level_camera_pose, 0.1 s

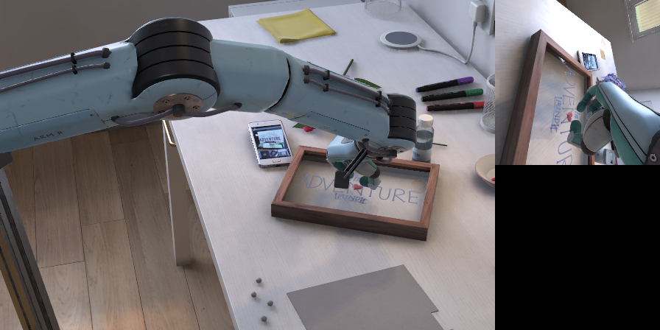R 178 809 1189, 32 90 30, -69 0 73, 8, tips 17 30 106, 18 63 107, 6 44 63, -10 42 57, -22 41 51. Camera 842, -1 55 84, 100 2 0
R544702547532590530431500573008t500500500i500500500m500500500r500500500l500500500

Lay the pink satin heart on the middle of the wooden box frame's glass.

R542691545532590530431500573022t499490501i498511500m500501507r500497504l501498506
